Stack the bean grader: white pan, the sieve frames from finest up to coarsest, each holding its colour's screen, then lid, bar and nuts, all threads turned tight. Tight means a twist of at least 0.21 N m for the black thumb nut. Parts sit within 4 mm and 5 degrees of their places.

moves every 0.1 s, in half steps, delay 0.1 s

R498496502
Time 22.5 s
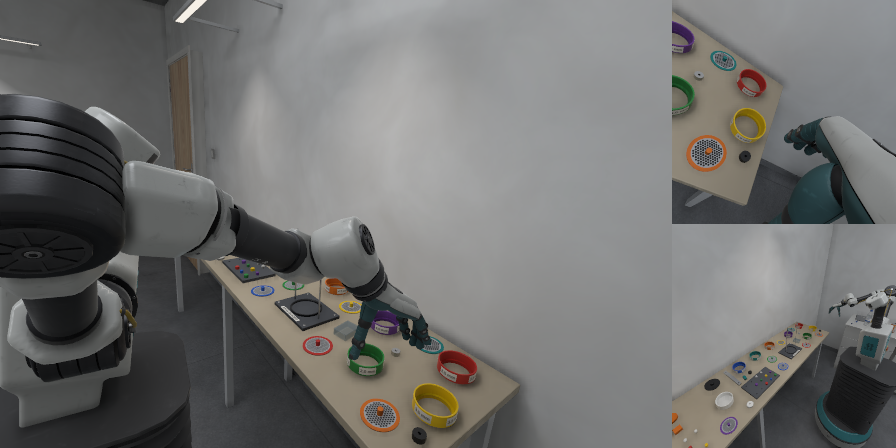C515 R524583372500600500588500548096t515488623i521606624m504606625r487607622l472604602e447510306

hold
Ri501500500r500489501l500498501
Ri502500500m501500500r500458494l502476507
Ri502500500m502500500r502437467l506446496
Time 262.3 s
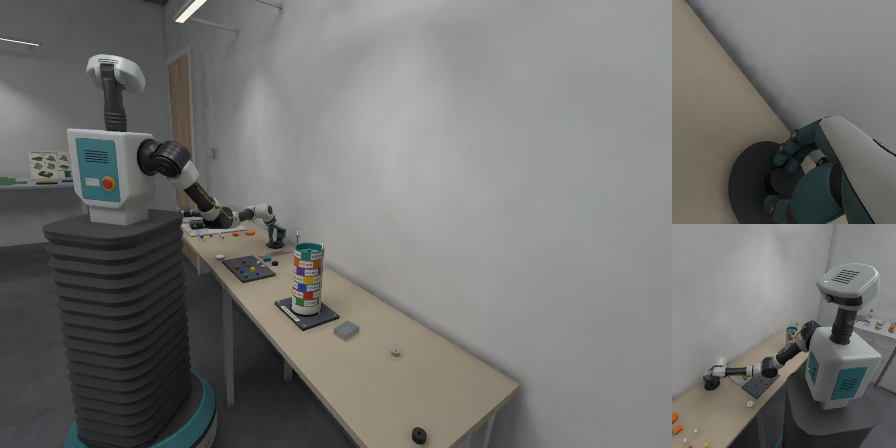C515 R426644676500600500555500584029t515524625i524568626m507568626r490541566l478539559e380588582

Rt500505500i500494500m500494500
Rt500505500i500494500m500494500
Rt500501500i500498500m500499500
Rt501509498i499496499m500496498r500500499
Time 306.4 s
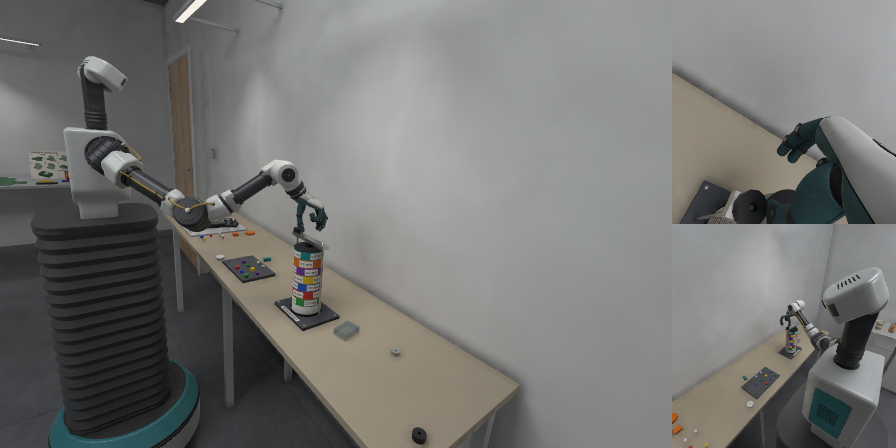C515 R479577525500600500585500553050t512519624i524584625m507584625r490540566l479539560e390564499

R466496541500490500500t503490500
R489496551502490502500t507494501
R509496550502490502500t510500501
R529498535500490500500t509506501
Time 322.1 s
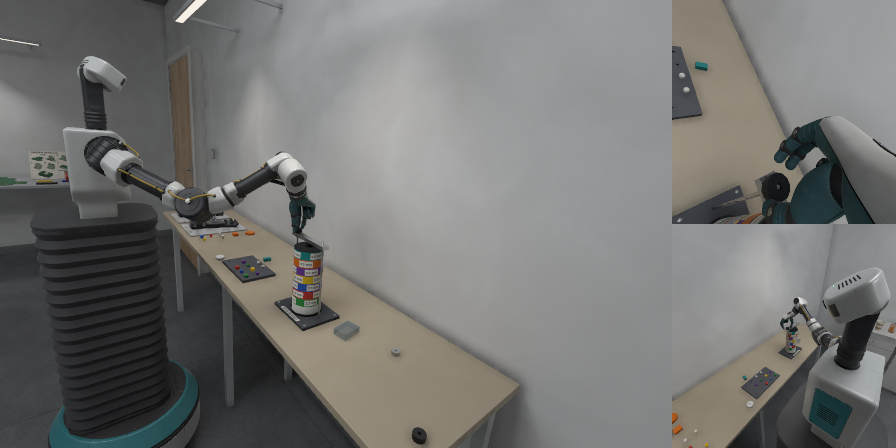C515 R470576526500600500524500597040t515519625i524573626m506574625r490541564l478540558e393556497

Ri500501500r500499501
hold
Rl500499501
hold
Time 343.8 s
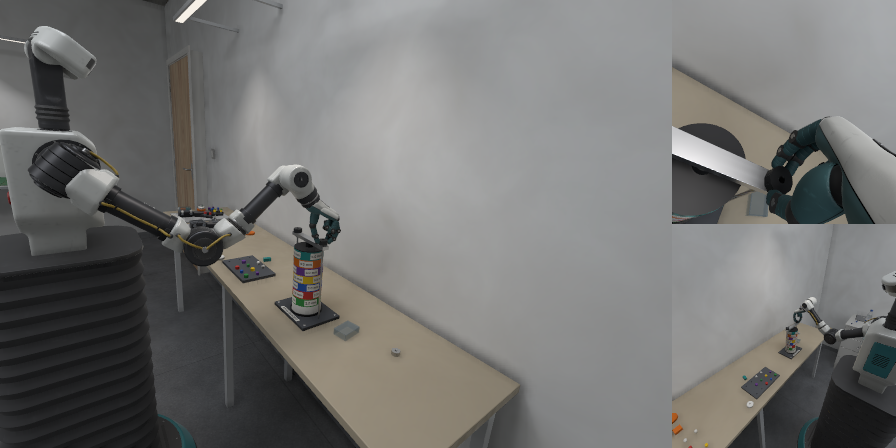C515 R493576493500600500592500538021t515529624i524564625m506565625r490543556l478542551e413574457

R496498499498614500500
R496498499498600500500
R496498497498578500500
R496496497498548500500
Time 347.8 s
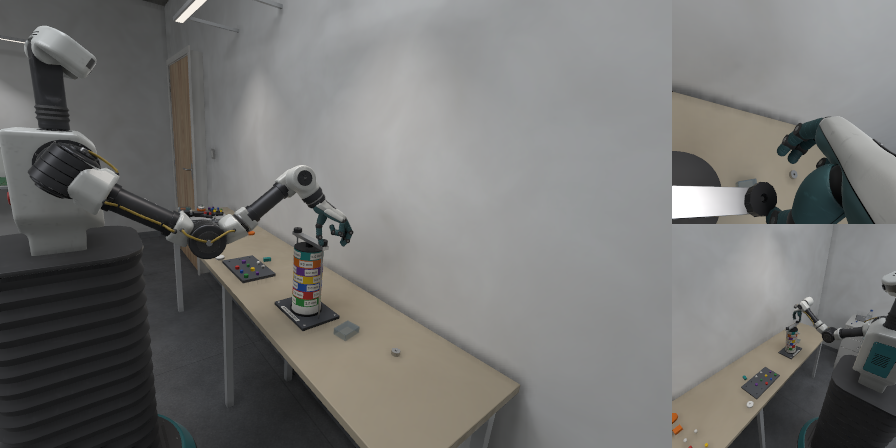C515 R500577493500600500598500520057t507511623i524583625m506583625r490540566l479539560e413570462

R518496545500490500500t509498501
R535496525500490500500t509503501
R540498502500490500500t506507501
R532498476500490500500t502508500
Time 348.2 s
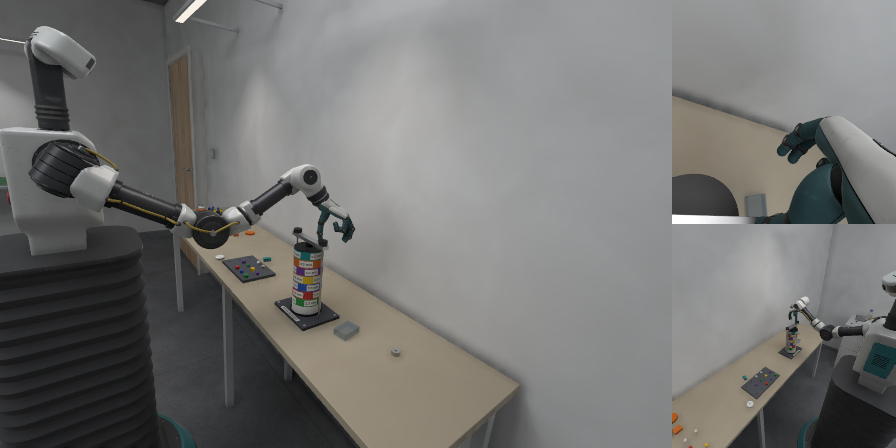C515 R505577501499600500596501528064t519504624i524583625m506583625r490540566l479539560e415563467

R516494462500490498500t498507500
R494494459500490498500t494505500
R473496464500490500500t492500500
R456498481500490500500t491495500
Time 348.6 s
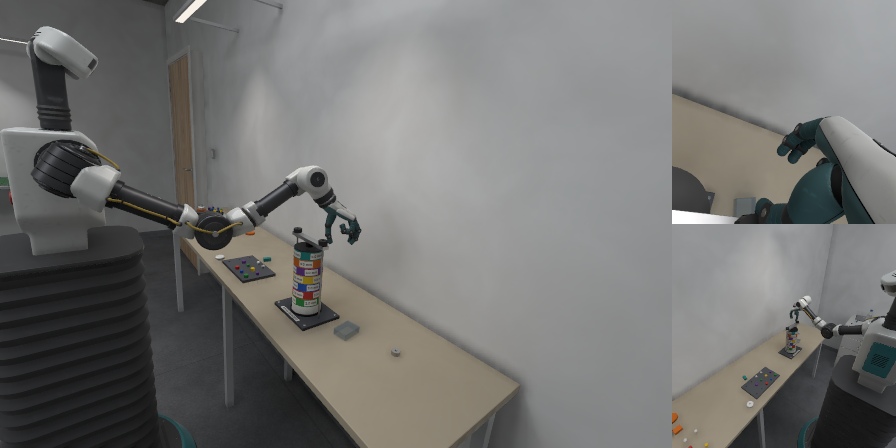C515 R506577494500600500594500534049t518520624i524583625m506583625r490540566l479539560e417566461

R449500505500488500500t494490500
R455498530500488500500t498488501
R471498546500490500500t502489501
R494498552500490500500t506494501
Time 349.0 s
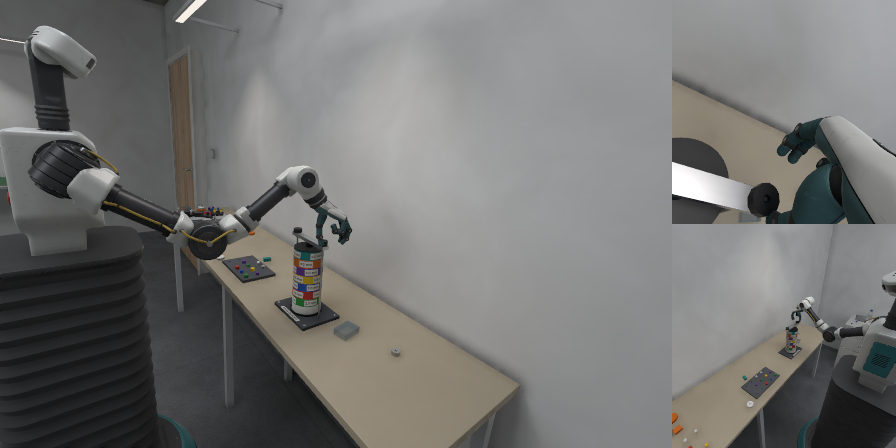C515 R499577495500600500591500541060t507508624i524583625m506583625r490540566l479539560e414570460

R516498545500490500500t509501501
R533496523500490500500t509507501
R538496502500490500500t505511500
R531496478500490500500t501512500
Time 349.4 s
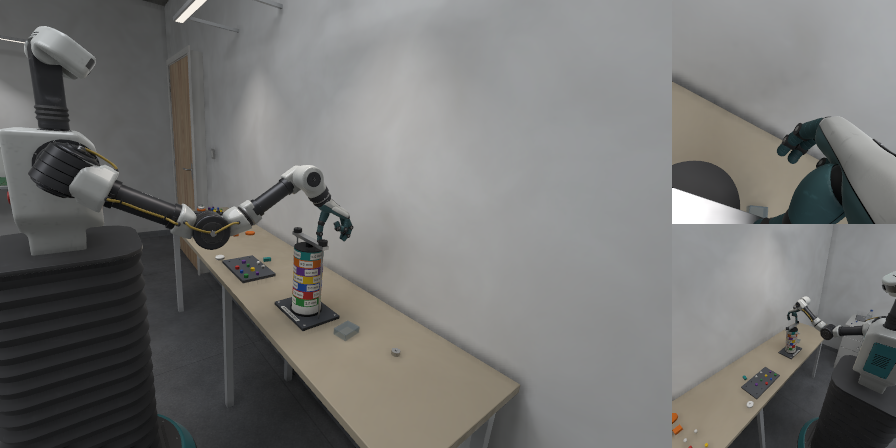C515 R503577503500600500588501548067t519501624i524583625m506583625r490540566l479539560e415565465

R519496464500490498500t496510500
R507496469t493505500
Rt492500500
Rt496497500
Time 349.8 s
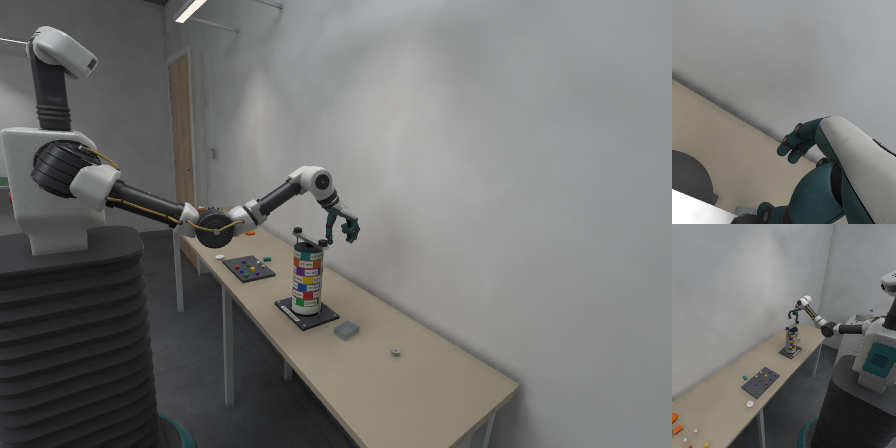C515 R507577497500600500585500552054t516514624i524583625m506583625r490540566l479539560e419563461

Rt499496500
hold
hold
Rt501498500
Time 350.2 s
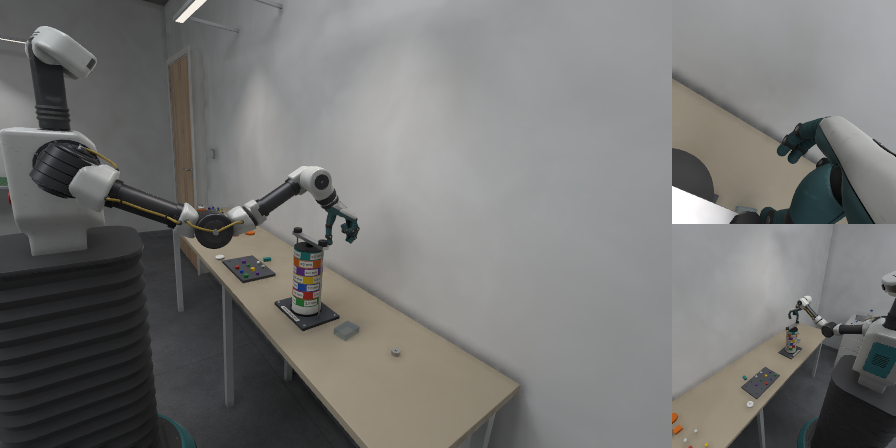C515 R507577498500600500585500552057t514512624i524583625m506583625r490540566l479539560e419563461

R494496499t501498500
hold
Rt501497500
R496498501t502496500
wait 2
R481496489500494500500
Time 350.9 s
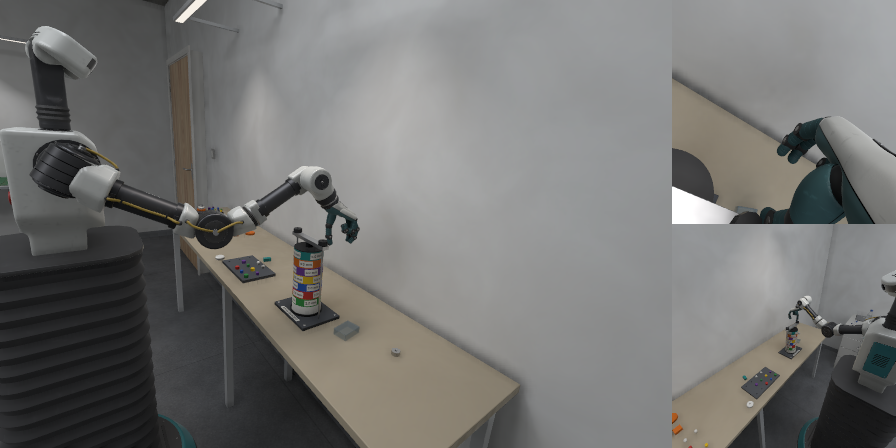C515 R507577498500600500585500552057t514512624i524583625m506583625r490540566l479539560e419563461

R467496479500488500500t502495500
R454498485500486500500t503492501
R449498505500486500500t504490501
R457496530500486500500
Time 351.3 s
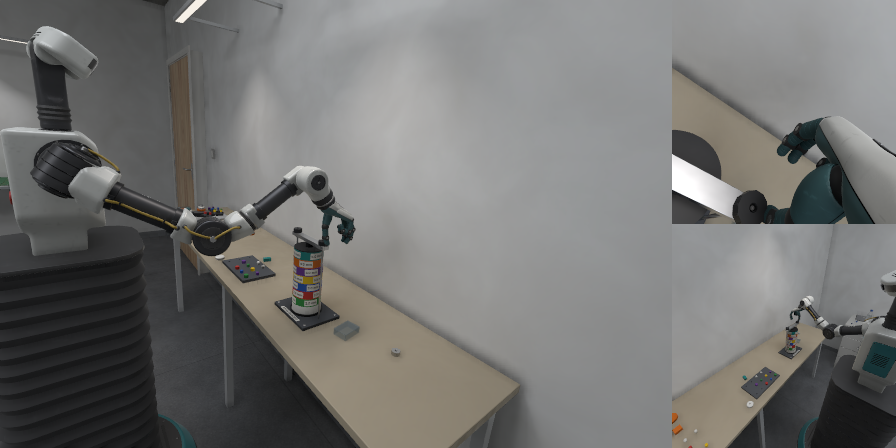C515 R501577494501600500581500559058t512510624i524583625m506583625r490540566l479539560e417569457

R473496547500486502500t506497500
R497498548500486502500t503500500
R517498539500486500500t501503500
R530496518502486500500t498505500
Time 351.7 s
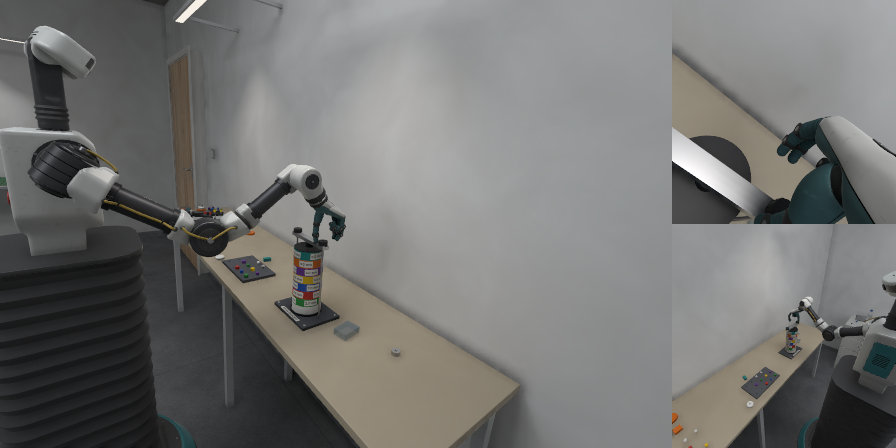C515 R498577503500600499575501567064t518505625i524583625m506583625r490540566l479539560e416566462

R535494499502486498500t497505500
R528494476500486498500
R514496462500486498500t492502499
R492498456500486500500t492498499
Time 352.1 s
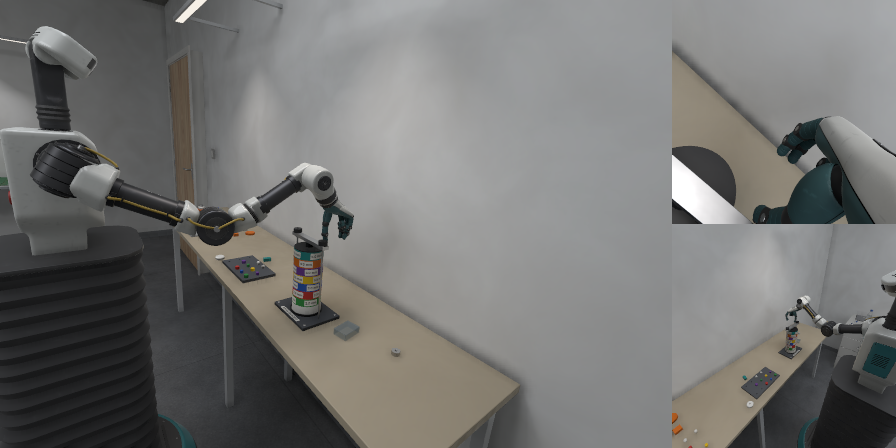C515 R504577504500600500568500573056t520513625i524583625m506583625r490540566l479539560e420560461

R471498463498486500500t493494499
R454498481498486500500t497491500
R445498502500486500500t501491500
R454496528500486500500t504492501
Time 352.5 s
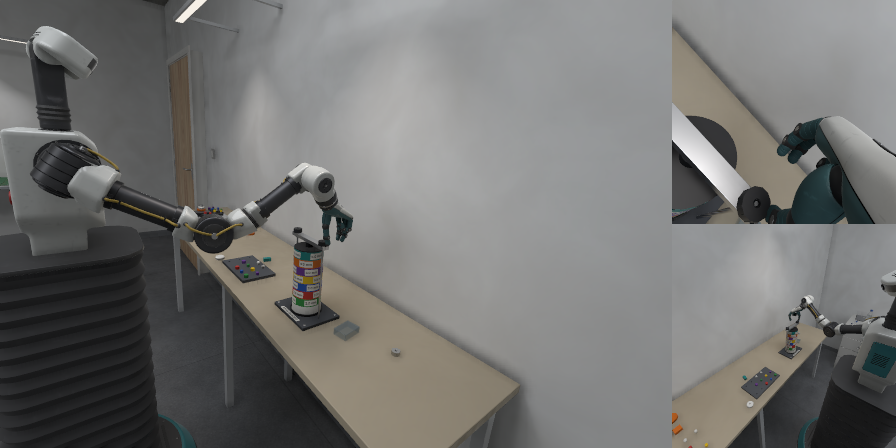C515 R499577497500600500560500580056t508513623i524583625m506583625r490540566l479539560e419566454

R469496546500486500500t508495501
R495496550500486500500t507500501
R516498543500486500500t505504501
R533496521502486500500t502507501
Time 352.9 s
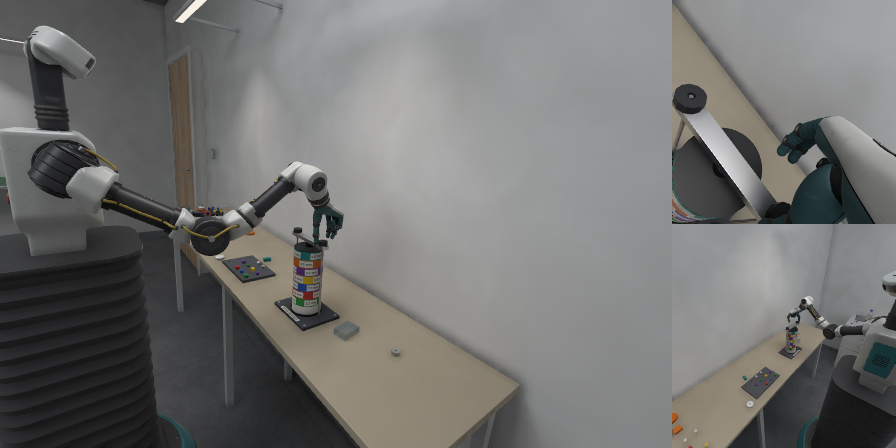C515 R495577505500600500551500586066t516503624i524583625m506583625r490540566l479539560e419563460

R539496498500486500500t499508500
R530496474500486500500t497505500
R516496458500486498500t495502500
R500496443t495498500
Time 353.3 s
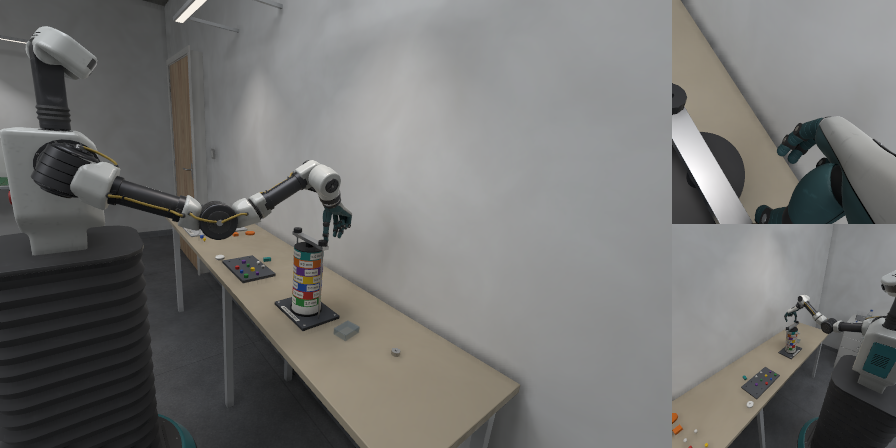C515 R502577506499600500544500590055t519513624i524583625m506583625r490540566l479539560e422555460

R484496441500496500500t497496500
R458496455t499496500
R439494475t500498500
R453496493
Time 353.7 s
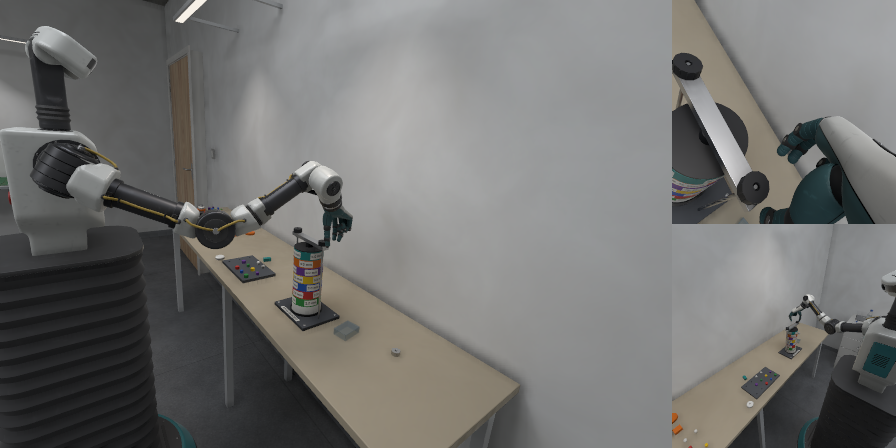C515 R499577494500600500540500592057t514511625i524583625m506583625r490540566l479539560e423561452

R480496499t501499500
hold
hold
hold
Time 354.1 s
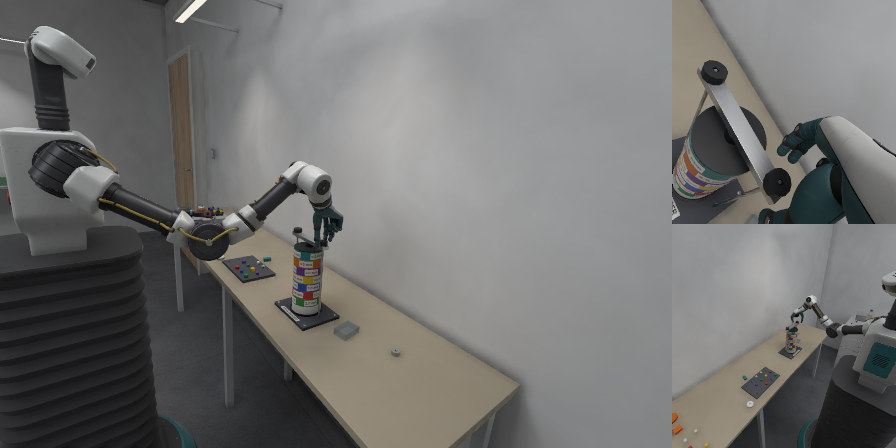C515 R494577494500600500540500592058t515510625i524583625m506583625r490540566l479539560e421567449

hold
hold
R496496499
R496496499
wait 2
Rt500512500i500488500m500489500
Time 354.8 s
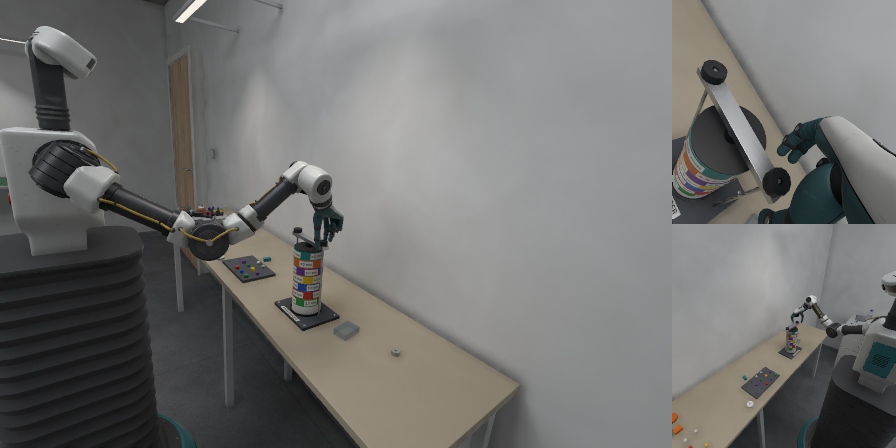C515 R494577493500600500540500592058t515510625i524583625m506583625r490540566l479539560e421567449

hold
Rt500511500i500488500m500488500
Rt500510500i500488500m500489500
Rt500510500i500495500m500490500
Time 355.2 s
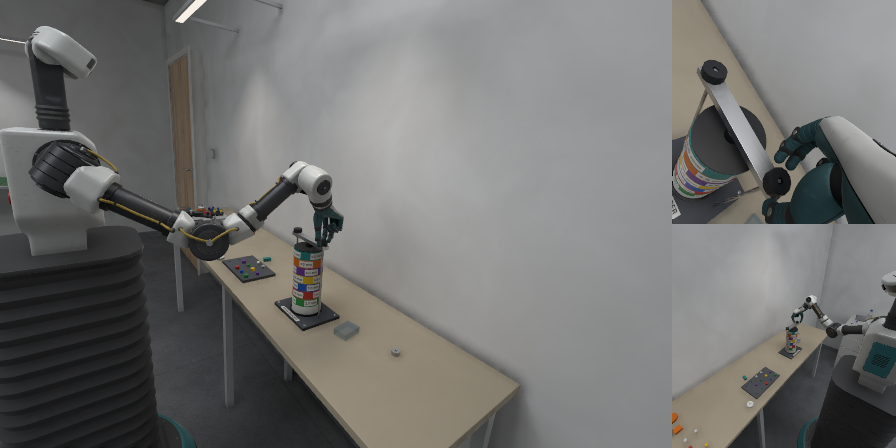C515 R494577493500600500540500592036t515521625i524572625m506572625r490540566l479539560e421567449

Rt500504500i500494500m500496500
Ri500498500
Rt501513496i499492498m500495498r500500499l500500499
Rt502525491i498487495m500489495r500500497l500500497
Rt502523492i498488496
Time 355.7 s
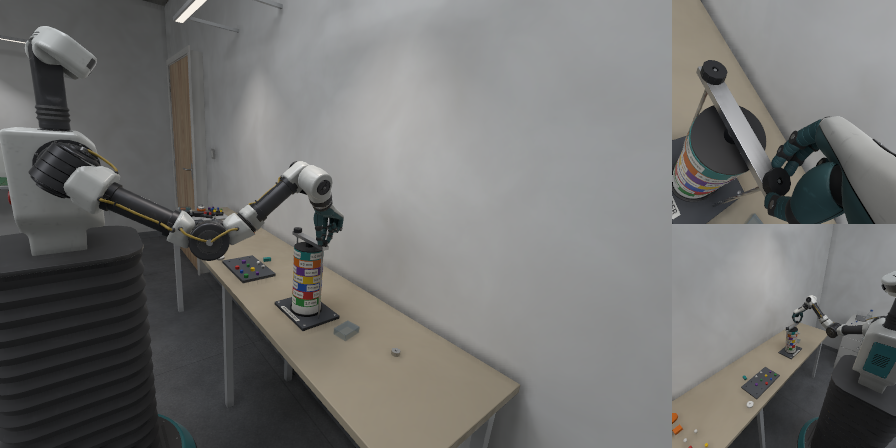C515 R494577493500600500540500592024t515527625i524565626m506565625r490540566l479539559e421567449

R498494502500506498500t502521494m500491497r500500497l501500497
R496494501500518498500i498488497r500500497l501501498
R496494501500530500500l501501498
R498494502500540500500t503521493m499490496r500500497l500500498
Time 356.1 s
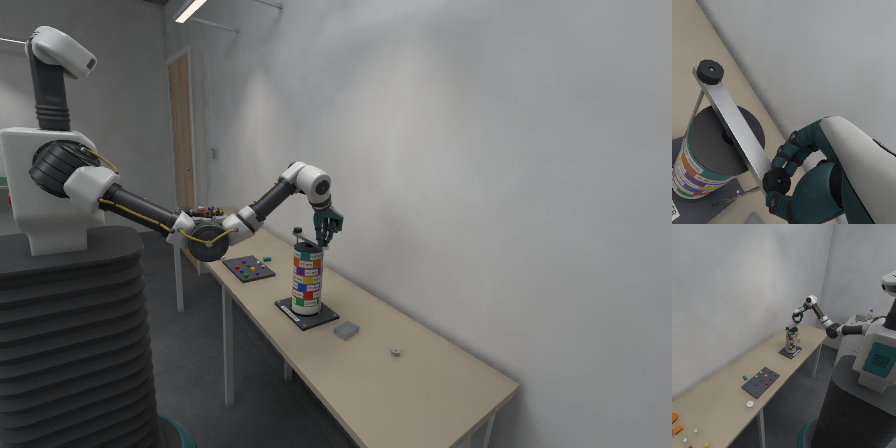C515 R494577493500600500547500588021t513528624i524564625m507564625r490540561l479540556e419569449

R498496500500546500500t505520494i498490497m499490496l500500498
R498496500500548498500r500501497l500500498
R498496500500550500500t507521493l500501498
R498494500500550500500
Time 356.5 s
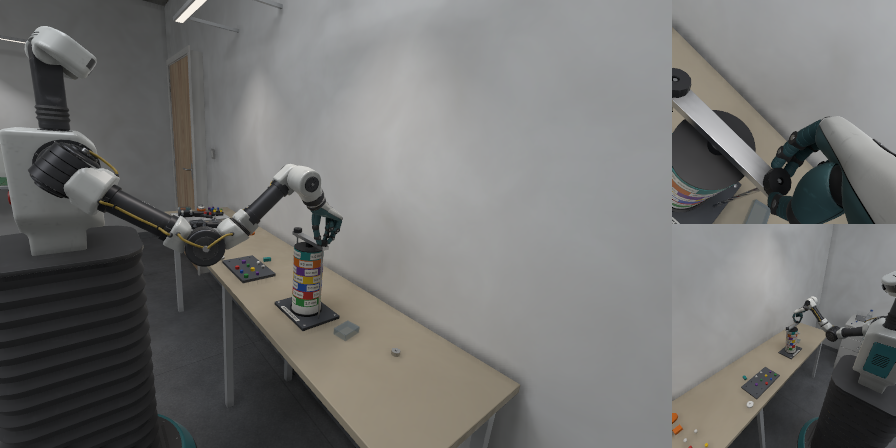C515 R494577493500600500573500569021t512528624i524563626m506564625r491540558l479540553e415573453

R498494500498550500500t507520494m500491497r499501499l500501498
R498494500498548500500t507519494r499501499
R496496501498548500500l500501499
R496496501500546498500t509518495r500501499
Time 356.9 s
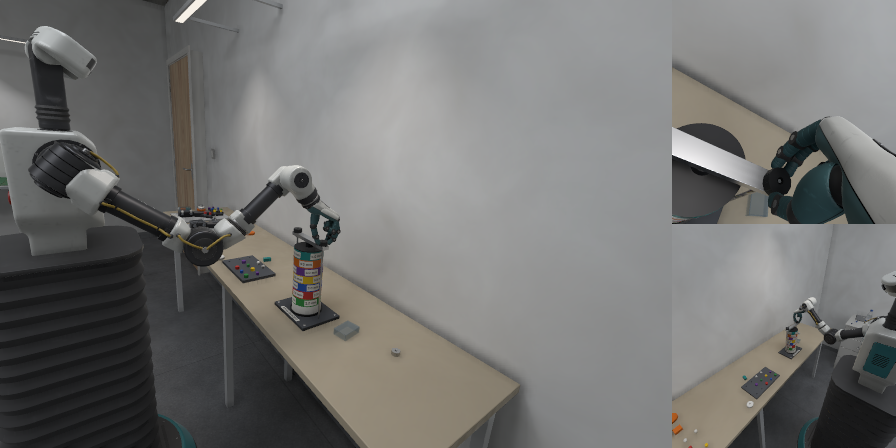C515 R494577493500600500590500543021t512528624i524563625m507564625r490541557l478541551e412574458

R496494499500536500500i498491497
Rt511518495m499491496r500501499
R498494500498506500500t512517495i498492497
hold
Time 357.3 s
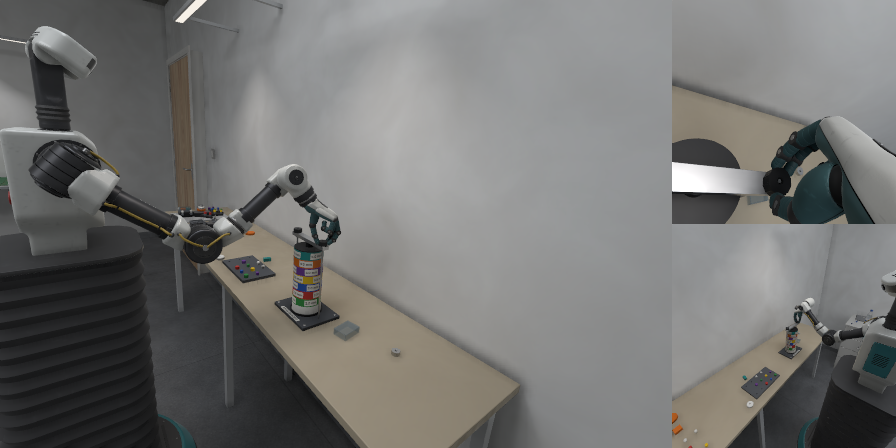C515 R494577493500600500598500520021t510528624i524563625m507564625r490542556l478542551e410574463

Rt513518495
Rt510514496i499494498m499494497
R496494501500498500500t503505499i500498499m500498499
R496494501500492500500t499499500i500501500m500501500
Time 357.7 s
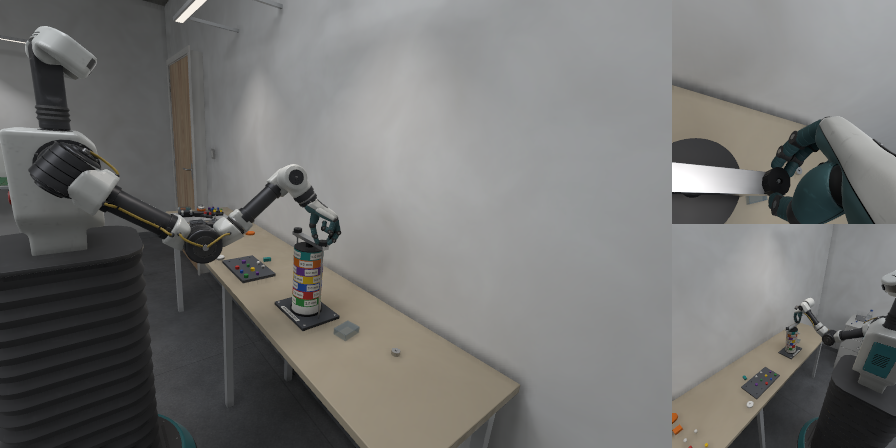C515 R494577493500600500598500521022t511528624i524564625m506564625r490543556l478542551e410574463

R496494501500488500500t499497500i500503500m500503500
R496496501500482500500t500495500i499505500m500505500
R496496501500474500500t503491500i499510500m500509500r500500503l500498504
R498498500500462500500t504494500i500508500m500507500r500499504l500499503
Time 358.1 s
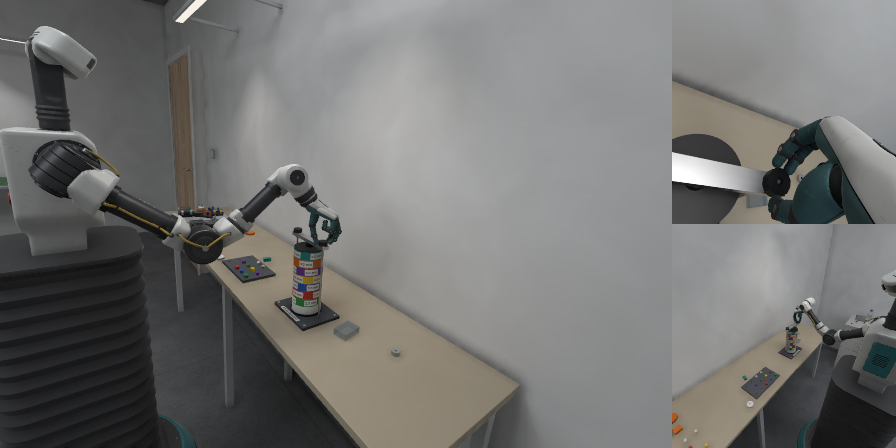C515 R494577494500600500595500531030t510524624i524568625m506568625r490543556l478542551e411574462

R498498500500438500500r500498507l501498506
R498498500500416500500t502500500i500501500r500499504l500500503
R496496499500402500500r500500504l500500503
R496496499502406500500r500500502l500500502
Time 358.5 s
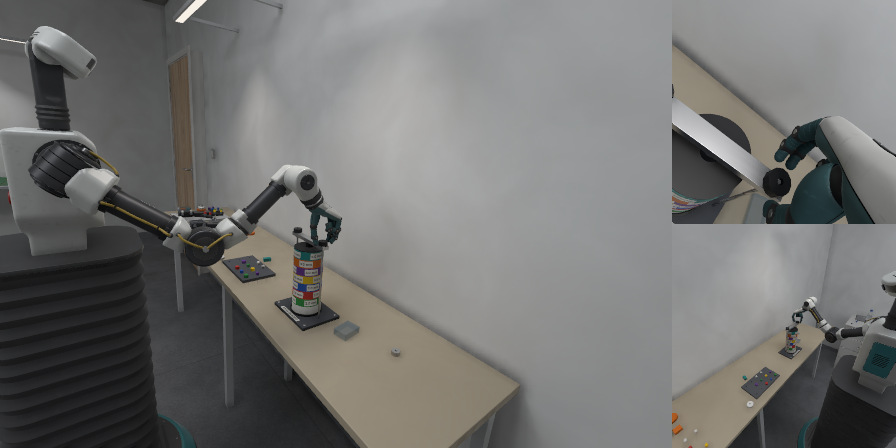C515 R494577493500600499570501571041t514519624i524574625m506574625r490541562l478540557e415573454

R496494499502440500500r500500502
R496494501502476500500r500500502
Rr500500502l501500501
Rr500499501
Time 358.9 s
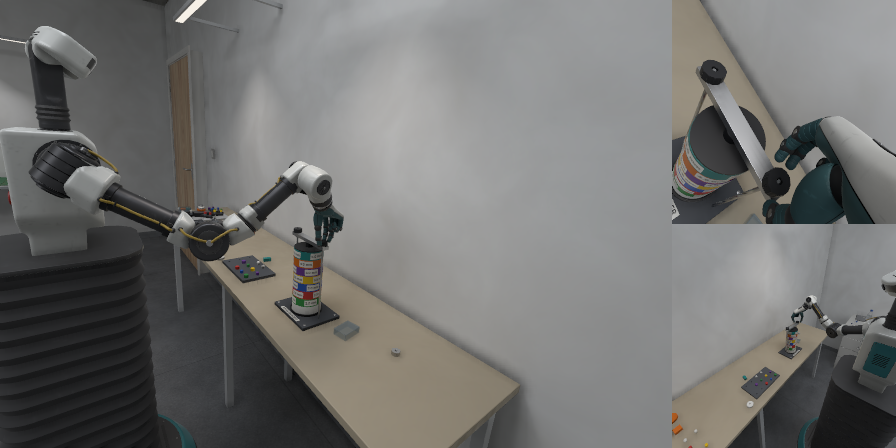C515 R494577493500600500540500592040t514519624i524574625m506574625r490541565l478540558e420567449

hold
Rl500499501
hold
R498498500
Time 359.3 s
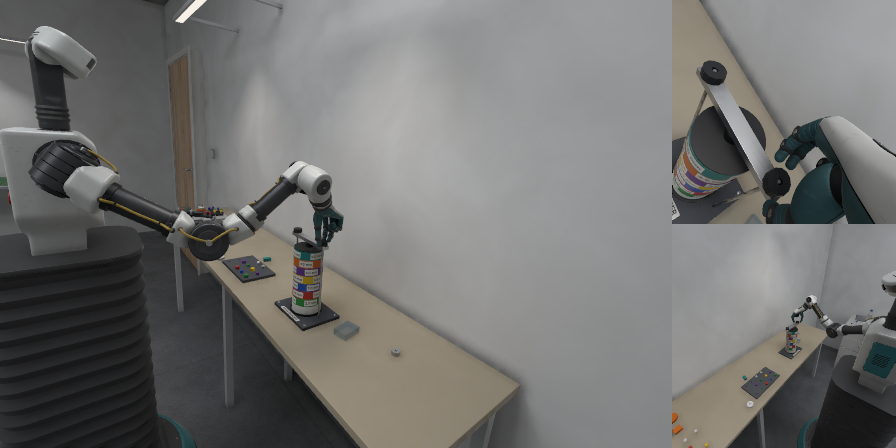C515 R494577493500600500540500592040t514519624i524574625m506574625r490540566l479539560e421567449

hold
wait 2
Rt501512500i500489500m500489500
hold
Rt500505500i500495500m500495500
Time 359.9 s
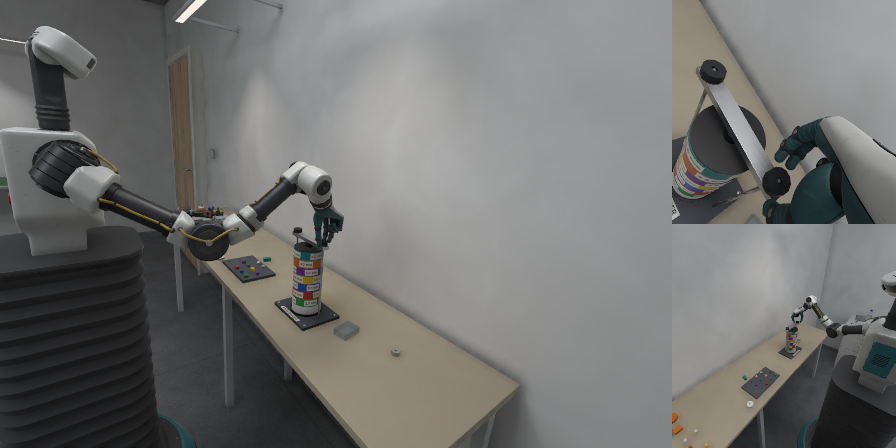C515 R494577493500600500540500592036t515521624i524572625m506572625r490540566l479539560e421567449

Rt501507498i499498499m500499499r500500499l500500499
Rt502519494i499493498m499494497r500500497l501500497
Rt503531488i498486495m499488494
R498496502500506500500t503530488i498486495m499488495r500500497l501501497
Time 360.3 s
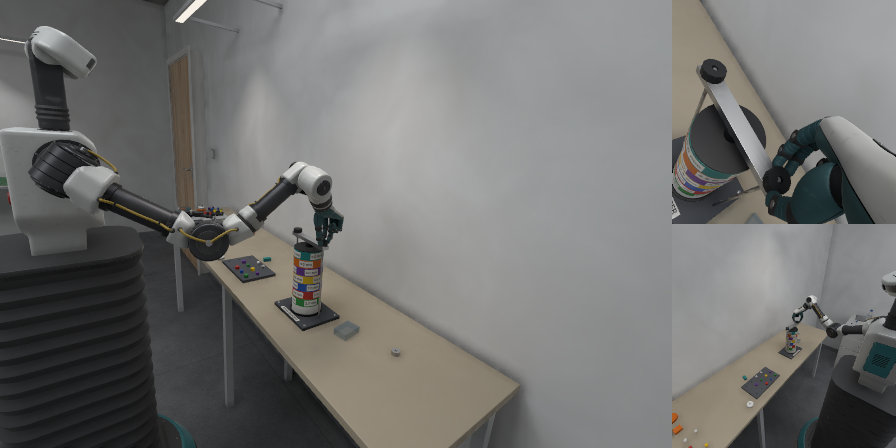C515 R494577493500600500540500592021t514529624i524565625m506565624r490540563l479539557e420567449

R497496504500516500500t504531488i498484495m500486495r500500497l501501497
R497496504500530498500
R497496504500542498500r500500497l500500498
R498496502500548500500t507531488i497487496m499487495l500500498
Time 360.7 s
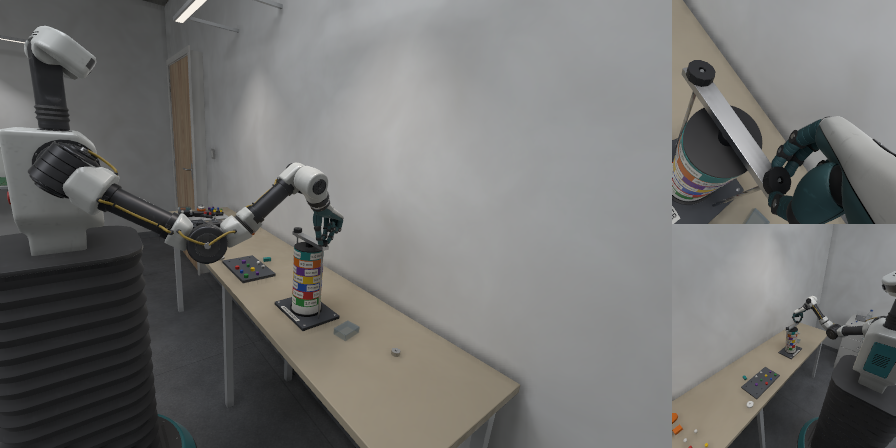C515 R494577493500600500553500585020t511529624i524563625m507564624r490540561l479540555e419569449

R498496502500550500500t509529489i497489496m499488495r500501497l500500498
R500496500500550500500t511527491i498491497m499488495l500501498
R500496498498550500500t512525492i498492497m499488495
R500496498498540498500t513523492i498493498m499488495r499501499l500501499
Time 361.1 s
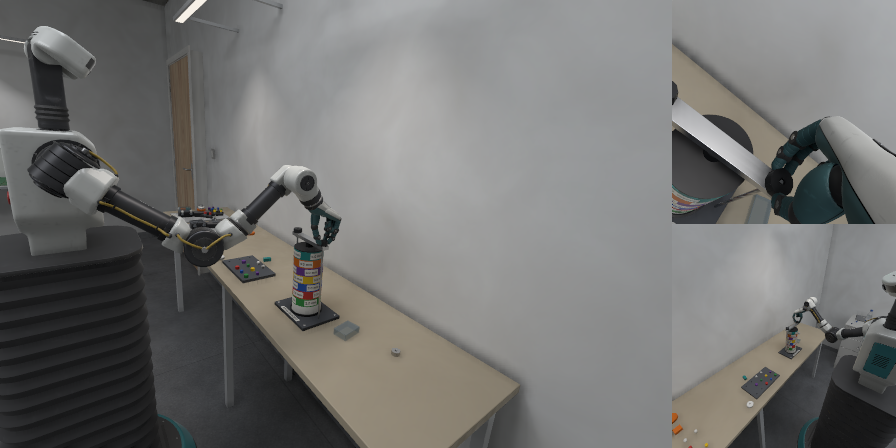C515 R493577494499600501578500562020t509529623i524562624m507566625r490541558l479540552e415573453

R500496498498522498500t514522493i498494498l500501499
R501496496500510500500i499495498m499489495r500501499
Rt514522493r500501499
Rm499488495
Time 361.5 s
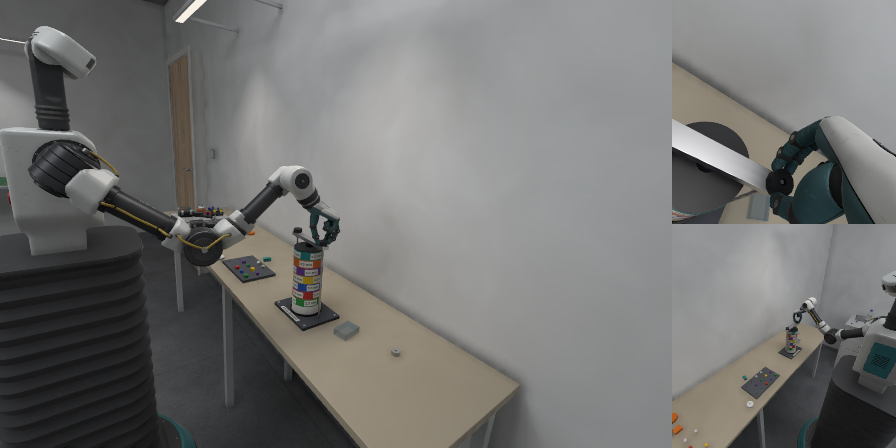C515 R493577494500600500586500552020t511529624i524562624m507566625r490542557l478542551e413574457

Rt510518495i498496499m499490497
R501494496t503506499i499498500m500497499
R501488496t499499500i500501500m500501500
R501472496t499497500i500503500m500503500
R499456494t499496500i500505500m500505500
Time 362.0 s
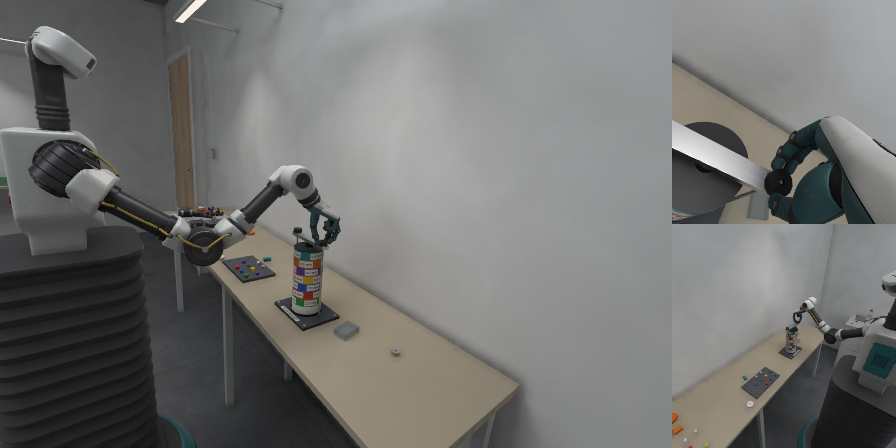C515 R494577494499600500586501551024t511527624i524564625m507568625r490542556l478542551e413574457

R494456485t502483500i501518500m500516500r500499504l500499504
R486470470t503477500i500525500m500522500l500499503
R478478440t503481500i500520500m500517500r500499507l501498506
R472484415t502490500i499510500r500499505
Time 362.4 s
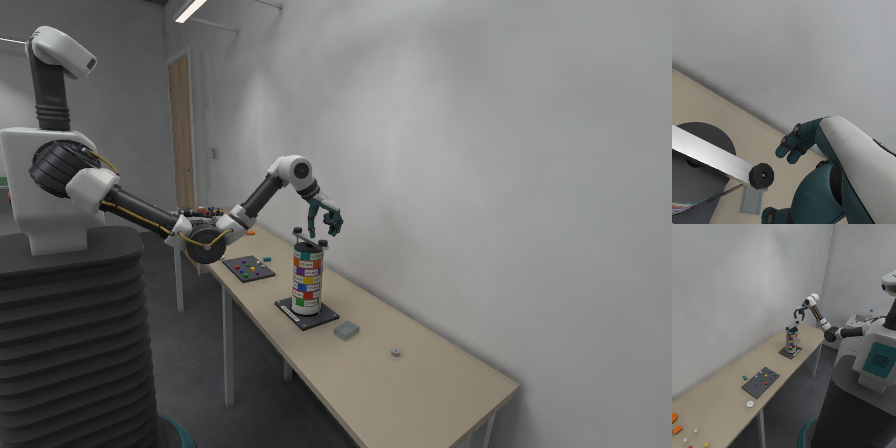C515 R493569489500600500586500551062t513509624i525585625m507586625r490541560l478541554e415571455

R469488396r500499504l500500503
R467488394t501499500r500500502l500500502
R472490413i500501500m499500500r500500502
R479492438
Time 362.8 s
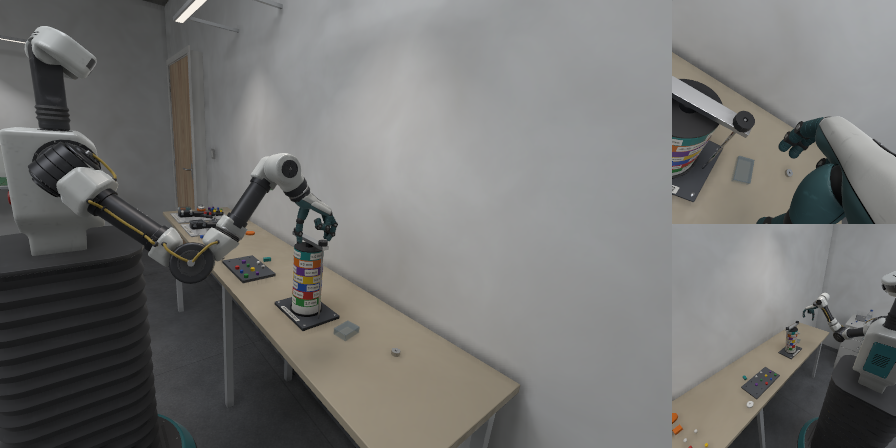C515 R487567468500600500586500550073t514503624i524590625m507591625r490540565l478540558e417576433

R486494470l500500501
hold
hold
hold
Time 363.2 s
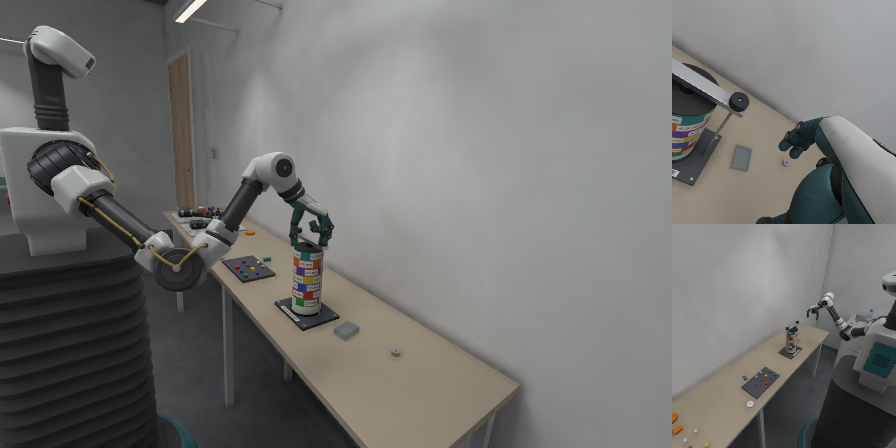C515 R485567462500600500586500551073t515503624i524591625m506591625r490540566l478539559e416575420

hold
hold
hold
hold
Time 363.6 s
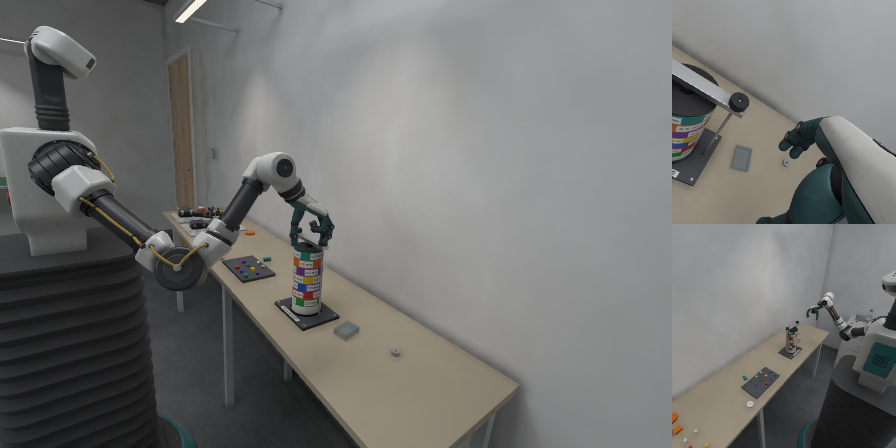C515 R485567462500600500586500551073t515503624i524591625m506591625r490540566l478539560e416575420

hold
hold
hold
hold
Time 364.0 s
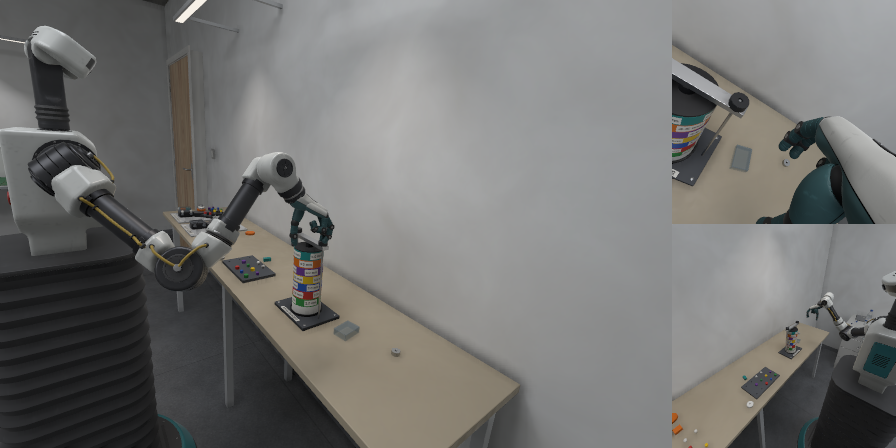C515 R485567462500600500586500551073t515503624i524591625m506591625r490540566l478539560e416575420

hold
hold
hold
hold
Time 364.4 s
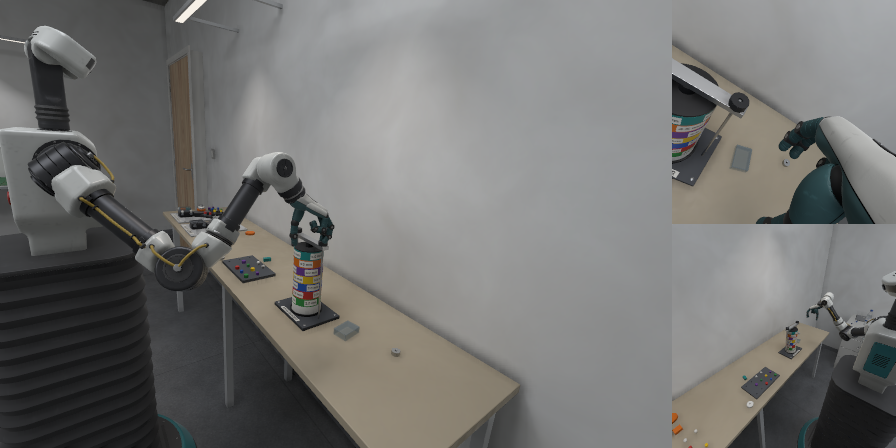C515 R485567462500600500586500551073t515503624i524591625m506591625r490540566l478539560e416575420

done
